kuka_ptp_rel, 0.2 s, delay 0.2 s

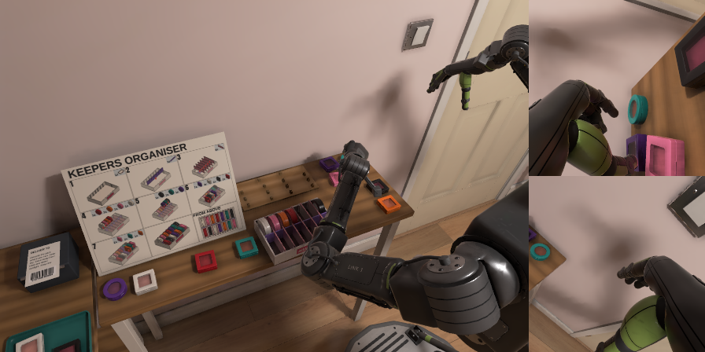R joints 72 64 -33 114 -107 102 -144, 450 -333 1077, 0 0 -100, 100 0 0, 96, tips 15 -12 123, 21 106 124, 4 106 125, -13 107 122, -28 104 102. L joints 47 10 -56 88 28 -46 -24, 576 -95 841, 63 -6 -77, -20 95 -24, 36, tips 15 -12 124, 15 -82 126, 7 -44 74, -9 -40 66, -21 -39 60. Torso joints 354. Base. Camera -24 613 1621, 61 -39 -69, -54 -84 -1

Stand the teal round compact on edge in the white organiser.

L: PTP_REL {A1 2.08, A2 -1.56, A3 -3.51, A4 -3.85, A5 -0.11, A6 4.08, A7 -5.34}
L: GRIP(35.8)
